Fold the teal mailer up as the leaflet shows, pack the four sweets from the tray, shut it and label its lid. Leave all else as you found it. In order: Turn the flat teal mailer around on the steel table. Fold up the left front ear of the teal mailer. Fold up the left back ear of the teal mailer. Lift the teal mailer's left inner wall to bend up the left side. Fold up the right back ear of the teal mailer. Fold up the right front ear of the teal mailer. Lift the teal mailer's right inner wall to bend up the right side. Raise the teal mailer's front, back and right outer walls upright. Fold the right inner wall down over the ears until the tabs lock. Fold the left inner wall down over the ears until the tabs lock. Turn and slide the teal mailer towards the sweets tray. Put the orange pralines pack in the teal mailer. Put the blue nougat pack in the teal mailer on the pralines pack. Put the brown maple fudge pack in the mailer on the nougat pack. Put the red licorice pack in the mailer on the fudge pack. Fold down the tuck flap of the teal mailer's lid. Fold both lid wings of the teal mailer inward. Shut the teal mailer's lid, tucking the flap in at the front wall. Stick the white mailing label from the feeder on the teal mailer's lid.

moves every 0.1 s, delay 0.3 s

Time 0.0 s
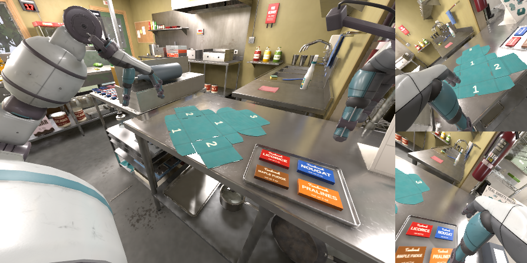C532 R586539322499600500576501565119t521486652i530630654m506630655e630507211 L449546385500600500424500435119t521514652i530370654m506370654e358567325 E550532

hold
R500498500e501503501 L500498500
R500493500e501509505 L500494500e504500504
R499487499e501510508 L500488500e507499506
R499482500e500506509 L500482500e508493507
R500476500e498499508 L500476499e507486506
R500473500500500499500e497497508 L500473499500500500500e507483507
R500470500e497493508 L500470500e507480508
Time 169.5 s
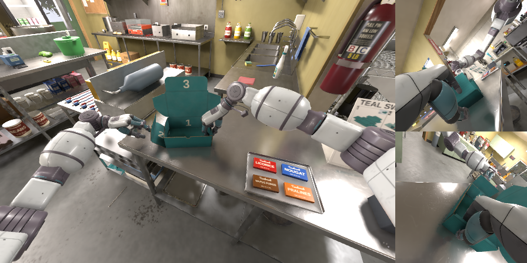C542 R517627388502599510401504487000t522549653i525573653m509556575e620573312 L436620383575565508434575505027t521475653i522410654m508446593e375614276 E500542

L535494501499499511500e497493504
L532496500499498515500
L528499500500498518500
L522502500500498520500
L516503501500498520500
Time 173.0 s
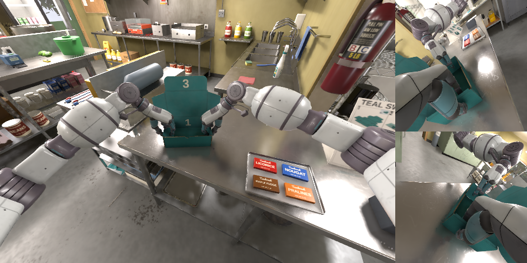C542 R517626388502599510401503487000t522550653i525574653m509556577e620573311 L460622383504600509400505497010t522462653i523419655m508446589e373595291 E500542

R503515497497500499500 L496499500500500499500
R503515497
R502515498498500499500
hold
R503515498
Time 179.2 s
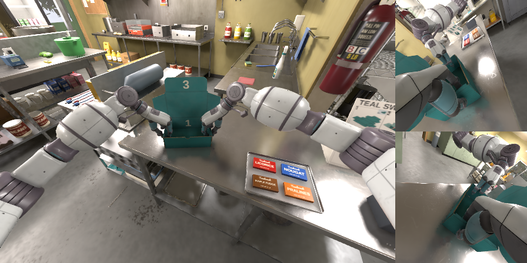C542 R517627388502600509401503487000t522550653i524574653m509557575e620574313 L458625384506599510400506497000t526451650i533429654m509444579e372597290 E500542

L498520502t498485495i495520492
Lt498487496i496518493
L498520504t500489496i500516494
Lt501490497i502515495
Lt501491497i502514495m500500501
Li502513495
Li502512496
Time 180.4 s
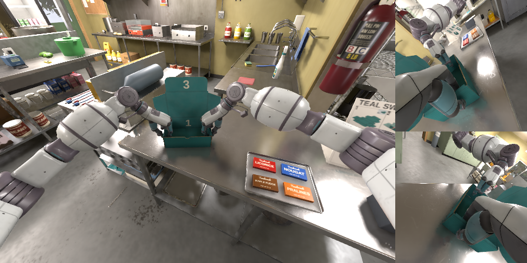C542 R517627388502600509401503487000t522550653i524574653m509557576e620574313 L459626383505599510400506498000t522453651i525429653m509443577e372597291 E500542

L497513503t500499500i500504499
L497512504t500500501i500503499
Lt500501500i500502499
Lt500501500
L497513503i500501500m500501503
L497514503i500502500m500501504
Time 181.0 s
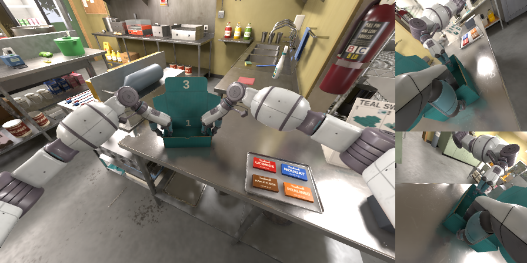C542 R517627388502600509401503487000t522550653i524574653m509557576e620574312 L459626383505599510400505498000t522455652i524428654m509443576e372597290 E500542

L497517503
L497519503m500502505
L497520503
L497521503m500502506
L497522503
L496524503
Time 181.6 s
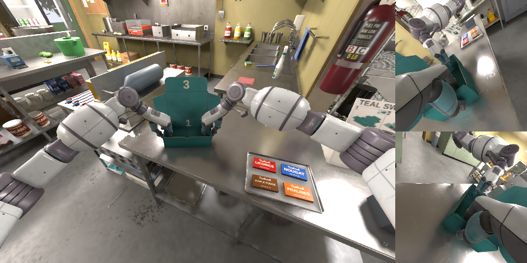C542 R517627388502600509401503487000t522550653i524574653m509557576e620574313 L459626383505599511400505498000t522456652i524428654m509443576e372597290 E500542

Le499503497
L496523503
Li500501500
hold
hold
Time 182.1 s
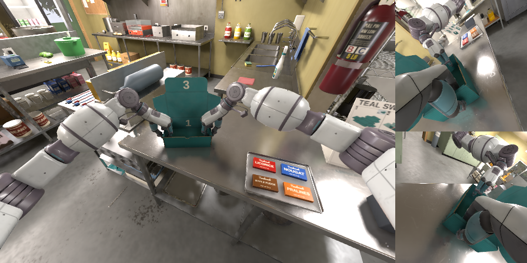C542 R517627388502600509401503487000t522550653i524574653m509557576e619574313 L459627384505599511400506498000t522456652i524428654m509444576e372597290 E500542

L496518503t501496499i501505498m500501507
L496514503t501490497i502511496m500501506
L497513503t501488497i502513496m500501504
hold
Lm500501502
Lt501488496i502514495
R502514502 L497512503
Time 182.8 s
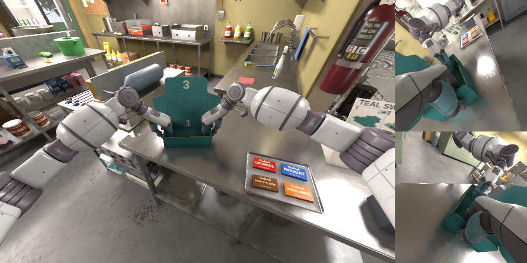C542 R517627388502600509401503487000t522550653i524574653m509557575e620574312 L459626383505599511400505498000t522454652i524429654m509444577e372597290 E500542

R502508501 L498505502
R501502500 L499499501
R502501498498501500500 L500498500
R505501494499502500500 L503498498499502499500
R509502487499504500500 L507499494499504499500
R512502481499505500500e520497486 L510500492499505500500
R515503476499507500500 L514501491499507500500
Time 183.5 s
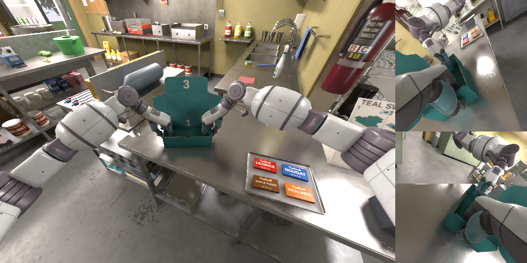C542 R517626386503600508401504487000t522550653i524575654m509556577e621573310 L459625382505599510400505498000t522454652i524429654m509444578e372596289 E500542

R518503473499508500500 L517502491499509500500
R519503470499509500500 L519502490499510500500
R520503467499510500500 L521502488500510500500
R520503465499510500500 L521501487500510500500
R520503465499510500500e529493469 L522501488499510500500
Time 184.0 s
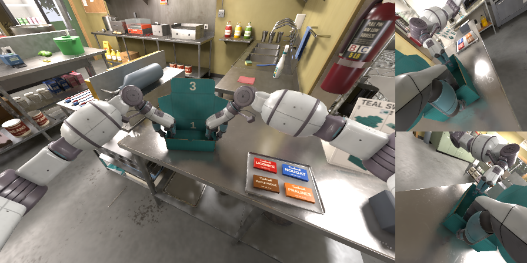C542 R523626377503600508400504498000t522550653i524575654m509556577e631572303 L465625378506599509400505508000t522454652i524430654m509444578e375597291 E500542

R519502468499510500500e526492470 L521501489499510500500
R517503472499509500500e523493472 L519502490499509500500
R514503476499508500500 L516502492499508500500
R511502480499506500500 L513501493499506500500
R508502485499504500500 L510501496499504500500
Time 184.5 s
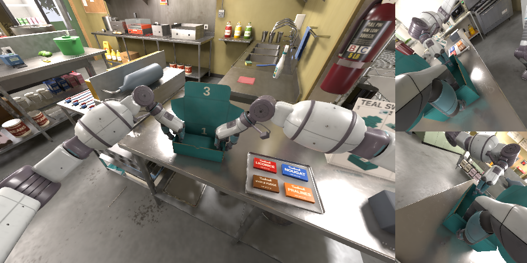C542 R533626360505600507401504516000t522550653i524575654m509556577e646570288 L476625372507599508404505526000t522454652i524429654m509444578e380598296 E500542

R505503490499503500500 L506502497499503500500
R503505496 L502503499
R501506499 L500505500
hold
hold
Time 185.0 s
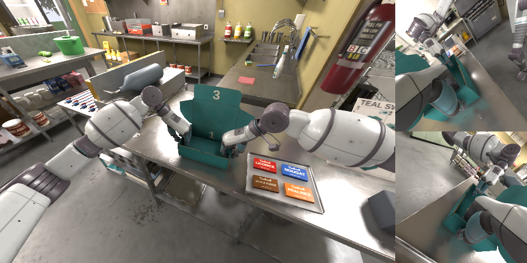C542 R538626351506600507404504526000t522550653i524575654m509556577e653568279 L482625369508599507407505536000t522454652i524429654m509444578e385599298 E500542

hold
R501500500t500508497i500494498m500500501 L499497500t500494498i501507498m500500501
R501495500t500499500i500499500 L499492500500500500500t500499500i500499500
R501495500i500501500 Lt500501500
R500497500t500499500 L499497500t500501500
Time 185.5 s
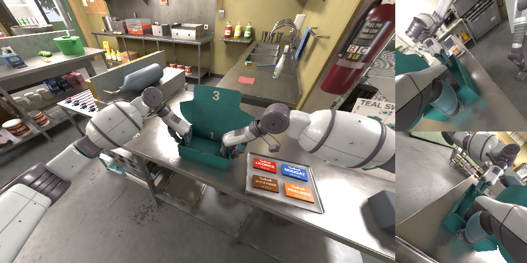C542 R538627351506600507404504526000t522550653i524575654m509556577e653568279 L482626369508599507407505536000t522454652i524429654m509444578e385600298 E500542

Rt500499500 Lt500501500i500500499m500500499
R500497500i500500499 L500497500t500502500
R500482500t500495500i500504500 L500481500t500505500i499496500m500501500
R500464500t500488500i499511500m500500503 L500464500t500510501i499490500m500500502e498484510
R500454500t500485500i498514501m500497509e502481504 L500454500t500510501i498488500m499501508e498479512
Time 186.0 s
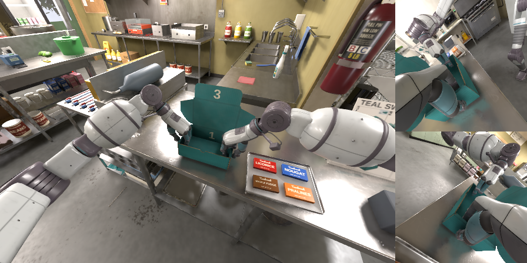C542 R538625351506600506404504526000t522548653i524577654m509556578e653567279 L482624369508599507407505536000t522456652i524426654m509444578e384599299 E500542

R500457499i498508501m500499508 L500457499t500508501i499493501e500481512
R500473500t499493500i499502500m500500507 L500472500m500500507
R500491500t500497500i500497500m499500507 Lm500499505
Lm500498504
Ri500497500m500500503 Lt500501500m500500503
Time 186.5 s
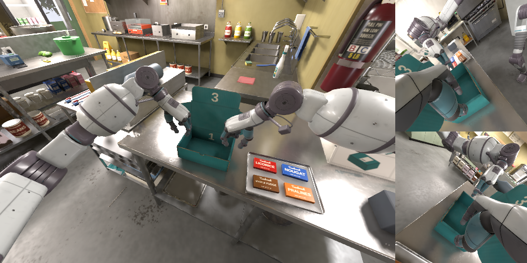C542 R538606351506600507404504526019t522533653i522591655m509554586e654561280 L482605369508599507407505536016t521467653i522414655m508445585e384591303 E500542

Ri500497500m500500502 Lm500500502
Ri500497500 Lm500500502
Rm500500501 L500500499m500500502
R501501499 L500499498
L500499498m500501501
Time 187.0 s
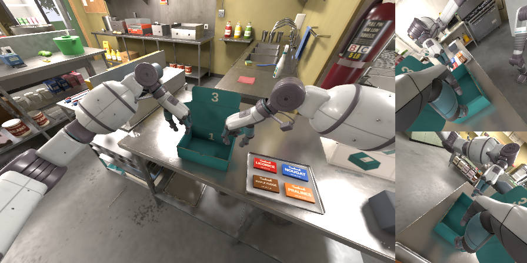C542 R538605351506600506404504526018t522532653i522587654m509554592e654560280 L482604368508599507407505536018t521469653i523415655m509445590e384590303 E500542

R500500499 Lm500501501
hold
hold
hold
Lt500503501i500495501m500500503
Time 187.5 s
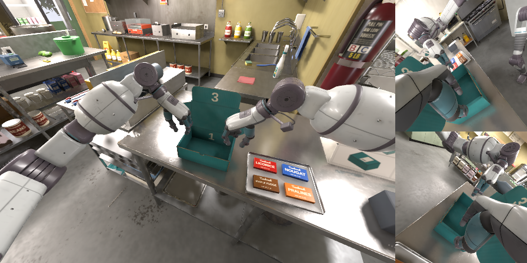C542 R539605350506600506404504526018t522531653i522585655m509554593e654560280 L482604368508599507407505536018t521469653i523415655m509446592e384590303 E500542

Lt500515503i500483502m499497520
Lt500528502i501469501m497474548
Lt500537499i505464498m495447554
Lt501530496i507475497m498436539
Lt500519496i506486497m500451514
Lt500508498m501473501
Lm501488498
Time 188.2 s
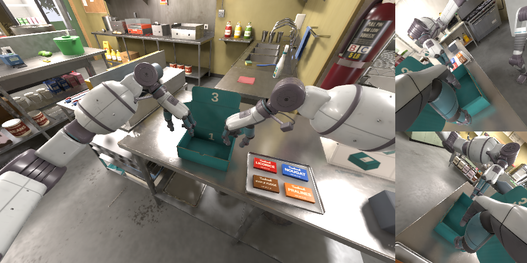C542 R539605350506600506404504526018t522531653i522585655m509554593e654560280 L482604368508599507407505536071t521495655i524384657m506422641e384590303 E500542

Lm500495499
Rt500498501i500502501m500500501
Rt499489502i500512502m499502513
Rt499474502i500528502m498512538
Rt500463499i503532500m497547556
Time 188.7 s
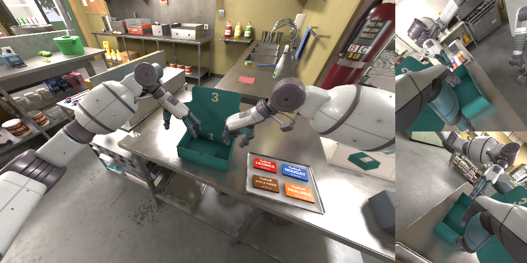C542 R539605350506600506404504526018t522531653i522585655m509554593e654560280 L482604368508599507407505536119t521514652i530372654m506370654e384590303 E500542

Rt501470498i503528497m498571545
Rt501479496i507517496m499562521
hold
Rm500511500
hold
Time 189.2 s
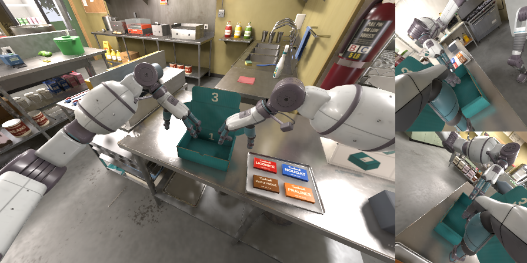C542 R539605350506600506404504526092t521496654i525621656m506596651e654560280 L482604368508599507407505536119t521514652i530372654m505370654e384590303 E500542

B499501497
B493506487
B484514472
B475522455
B468529442
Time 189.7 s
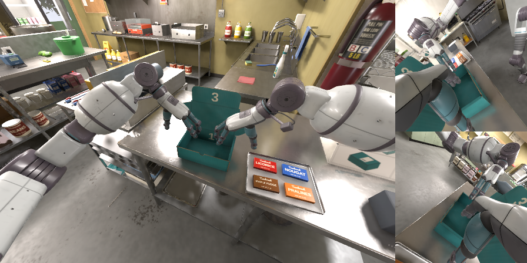C542 R539605350506600506404504526119t521486651i530624655m505630655e654560280 L482604368508599507407505536119t521514652i530372654m505370654e384590303 E500542

B463534433
B461536429
B462535429
B465533435
B470528445
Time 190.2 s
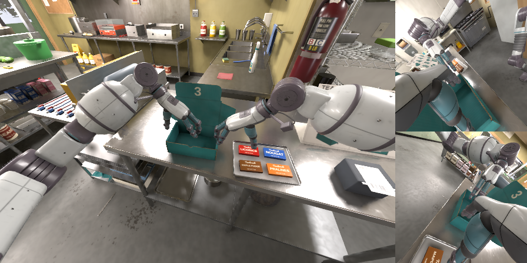C542 R539605350506600506404504526119t521486651i530624655m505630655e654560280 L482604368508599507407505536119t521514652i530372654m505370654e383590303 E500542

B477520459
B487511475
hold
hold
hold
